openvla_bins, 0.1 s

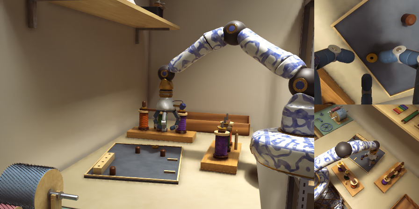R 37 114 1403, -1 99 13, -93 4 -35, 42, tips 0 -29 133, 25 15 132, -25 15 132. Base. Camera 1189, 2 -99 -14

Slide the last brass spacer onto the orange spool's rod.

120 137 133 128 126 128 76 128 128 128 128 128 128 128 128 128 128 128 128
